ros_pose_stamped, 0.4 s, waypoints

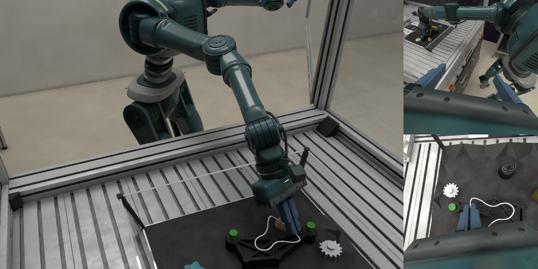R 611 -633 61, 46 -25 -85, -49 -87 -1, 3. L 387 59 339, -29 -76 -58, -87 47 -18, 110. Camera 631 -1199 652, -31 77 -56, 93 38 0
right_pose: {position: {x: 0.6113, y: -0.6328, z: 0.0606}, orientation: {x: 0.931, y: -0.243, z: 0.265, w: 0.066}}
right_gripper: {position: 0.0026}
left_pose: {position: {x: 0.3869, y: 0.0591, z: 0.3389}, orientation: {x: 0.420, y: -0.784, z: 0.298, w: 0.345}}
left_gripper: {position: 0.1100}

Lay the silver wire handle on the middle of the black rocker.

right_pose: {position: {x: 0.6140, y: -0.6400, z: 0.0514}, orientation: {x: 0.931, y: -0.243, z: 0.265, w: 0.066}}
right_gripper: {position: 0.0000}
left_pose: {position: {x: 0.3868, y: 0.0591, z: 0.3389}, orientation: {x: 0.420, y: -0.784, z: 0.298, w: 0.345}}
